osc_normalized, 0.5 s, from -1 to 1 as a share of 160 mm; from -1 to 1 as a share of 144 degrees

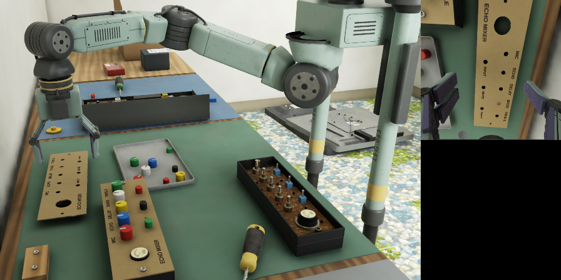R 794 -13 82, -1 0 -100, 100 2 -1, 101. Base. Camera 754 891 487, -27 -88 -40, -95 30 -1

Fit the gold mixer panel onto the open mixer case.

[0.046, -0.043, -0.083, 0.001, 0.000, -0.025, -0.68, 0.000, 0.000, 0.000]
